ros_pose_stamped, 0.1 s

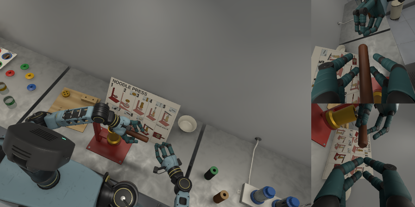R 370 -329 268, 79 58 -18, 26 -6 96, 0, tips 18 -6 130, 19 8 130, -19 6 129, -19 -11 129. L 388 -207 287, 9 -72 -69, -90 24 -37, 43, tips 19 30 131, 19 -30 131, -19 -16 131, -19 23 135. Base. Camera -96 -274 1281, 57 1 -82, 21 -97 13
right_pose: {position: {x: 0.3697, y: -0.3292, z: 0.2685}, orientation: {x: 0.415, y: 0.646, z: 0.598, w: 0.229}}
right_gripper: {position: 0.0000}
right_thumb: {thumb_x: 0.0183, thumb_y: -0.0057, thumb_z: 0.1299}
right_index: {index_x: 0.0186, index_y: 0.0082, index_z: 0.1295}
right_middle: {middle_x: -0.0186, middle_y: 0.0061, middle_z: 0.1287}
right_ring: {ring_x: -0.0186, ring_y: -0.0106, ring_z: 0.1290}
left_pose: {position: {x: 0.3878, y: -0.2068, z: 0.2867}, orientation: {x: 0.504, y: -0.767, z: 0.356, w: 0.175}}
left_gripper: {position: 0.0434}
left_thumb: {thumb_x: 0.0185, thumb_y: 0.0296, thumb_z: 0.1314}
left_index: {index_x: 0.0186, index_y: -0.0300, index_z: 0.1310}
left_middle: {middle_x: -0.0186, middle_y: -0.0158, middle_z: 0.1312}
left_ring: {ring_x: -0.0186, ring_y: 0.0233, ring_z: 0.1346}
base: {forward: 0.0000, left: 0.0000, turn_left: 0.000}

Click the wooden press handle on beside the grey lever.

right_pose: {position: {x: 0.3695, y: -0.3287, z: 0.2686}, orientation: {x: 0.415, y: 0.647, z: 0.597, w: 0.230}}
right_gripper: {position: 0.0025}
right_thumb: {thumb_x: 0.0183, thumb_y: -0.0077, thumb_z: 0.1309}
right_index: {index_x: 0.0186, index_y: 0.0112, index_z: 0.1306}
right_middle: {middle_x: -0.0186, middle_y: 0.0086, middle_z: 0.1307}
right_ring: {ring_x: -0.0186, ring_y: -0.0135, ring_z: 0.1310}
left_pose: {position: {x: 0.3881, y: -0.2049, z: 0.2867}, orientation: {x: 0.504, y: -0.767, z: 0.357, w: 0.175}}
left_gripper: {position: 0.0431}
left_index: {index_x: 0.0186, index_y: -0.0297, index_z: 0.1310}
left_middle: {middle_x: -0.0186, middle_y: -0.0075, middle_z: 0.1285}
left_ring: {ring_x: -0.0186, ring_y: 0.0138, ring_z: 0.1326}
base: {forward: 0.0000, left: 0.0001, turn_left: 0.000}
